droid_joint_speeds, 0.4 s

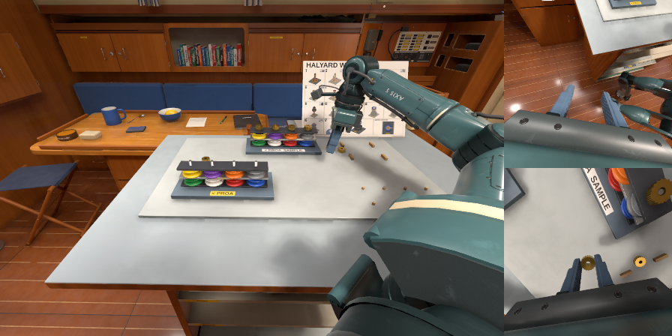R joints 94 91 -77 82 -88 102 -40, 369 -590 82, 10 6 -99, 53 -85 1, 25. L joints 128 77 -106 108 -55 78 -35, 419 279 172, 22 -54 -81, -93 -37 0, 50. Torso joints 251. Base. Head -40 33. Camera 97 -57 369, 64 -54 -55, -64 -77 0

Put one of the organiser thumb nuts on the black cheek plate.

[-0.02, -0.24, 0.13, 0.47, 0.15, 0.10, 0.15, 0.99, 0.00, 0.00, 0.00, 0.00, 0.00, 0.00, 0.00, 0.54, 0.000, 0.000, 0.000, 0.000, 0.00, 0.00]
